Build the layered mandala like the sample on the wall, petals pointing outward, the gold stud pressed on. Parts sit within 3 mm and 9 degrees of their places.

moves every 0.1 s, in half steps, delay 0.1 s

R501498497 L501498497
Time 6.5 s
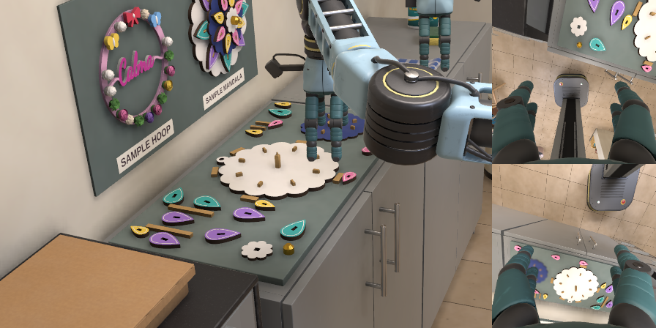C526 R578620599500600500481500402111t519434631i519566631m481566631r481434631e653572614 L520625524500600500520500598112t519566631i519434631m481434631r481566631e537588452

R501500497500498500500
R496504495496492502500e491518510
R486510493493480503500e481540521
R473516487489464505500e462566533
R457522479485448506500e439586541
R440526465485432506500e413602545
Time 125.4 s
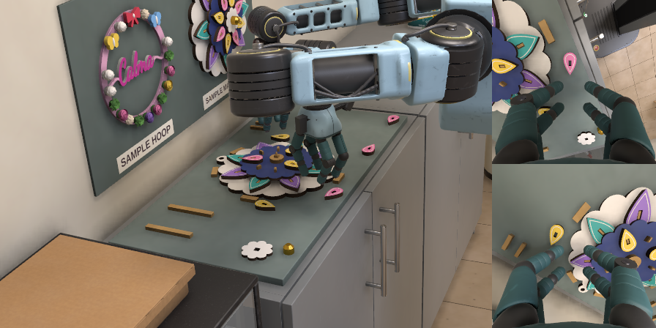C526 R499667644498600499515499401027t518478631i519521631m481522631r481478631e573614667 L520666573500600500562500421029t518522631i519477631m481477631r481522631e496593503

R499540544502554499500 L511548517
R500522522502528499500 L508528508
R503510507
hold
hold
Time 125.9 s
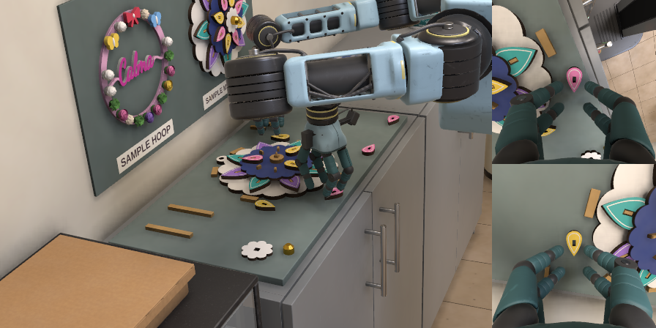C526 R498675654500600500476500403026t518478631i519521631m481522631r481478631e574616667 L522675577500600500562500421029t518522631i519477631m481477631r481522631e496597509

R502500499
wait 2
R501502497
R500508496
R501518497
R501526497
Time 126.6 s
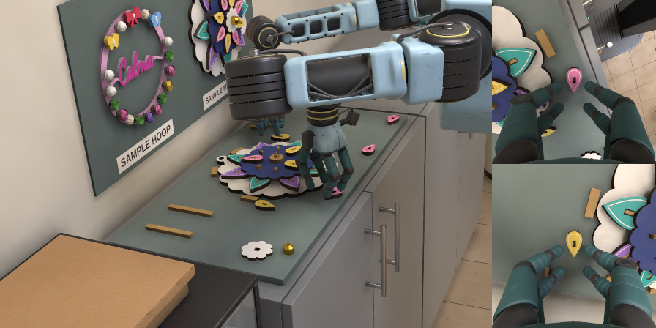C526 R498676653500600500476500403026t518478631i519521631m481522631r481478631e574616667 L522675577500600500562500421029t518522631i519477631m481477631r481522631e496597509

R502526499
R502520499t500505500i500495500m500495500r500505500
R502512499i500491500
Rt500505500i500496500m500495500
Rt500505500i500496500m500495500r500505500
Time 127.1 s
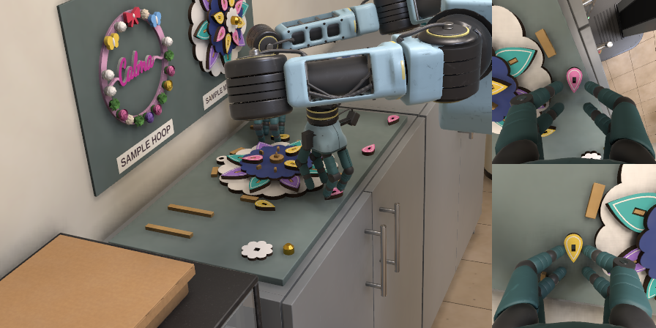C526 R498680653500600500476500403019t518481631i519517631m481518631r481482631e574618666 L522675577500600500562500421029t518522631i519477631m481477631r481522631e496597509

R501502497498502501500t500501500i500501500m500495500r500505500
hold
Rt500504499i500496499m500498499r500502499
hold
R504502498i500495499m500499499
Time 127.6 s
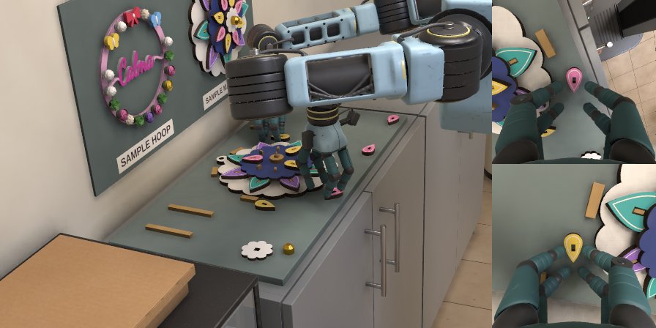C526 R498680653500600500475500403019t518481632i519517631m481513630r481487630e574618666 L522675577500600500562500421029t518522631i519477631m481477631r481522631e496597509

R504494498
R503482497
R500458494500502500500t500504499
R496438486500508500500
R489438463500524500500
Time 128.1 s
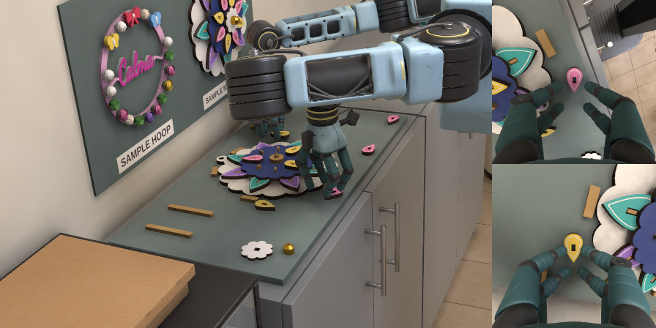C526 R498675653500600500474500403017t518483632i519517631m481512630r481487630e574616667 L522675577500600500562500421029t518522631i519477631m481477631r481522631e496597509

R479452439500542500500
R469470415500558500500
R463486401500568500500
R463496396500570500500
R467504401500564500500
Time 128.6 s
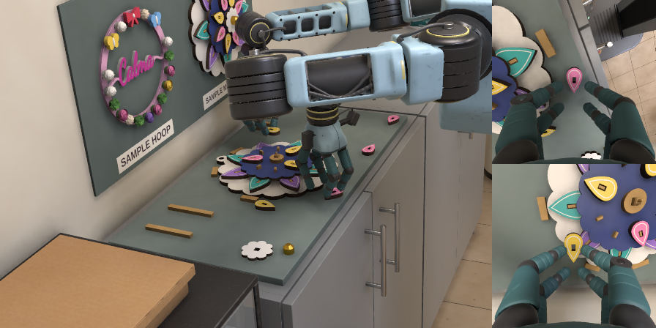C526 R492669637500600500440500420017t518483632i519517631m481512630r481487630e565615658 L522675577500600500562500421029t518522631i519477631m481477631r481522631e496597509

R477504425500550500500
R486504452500532500500
R495502474499518503500
hold
hold
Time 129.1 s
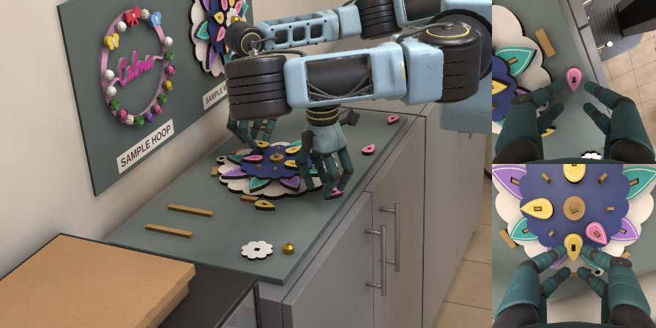C526 R488670626500600500423500437017t518483632i519517631m481512630r481487630e561615651 L522675577500600500562500421029t518522631i519477631m481477631r481522631e496597509

R502500499500500500500
hold
hold
R503498501
hold
hold
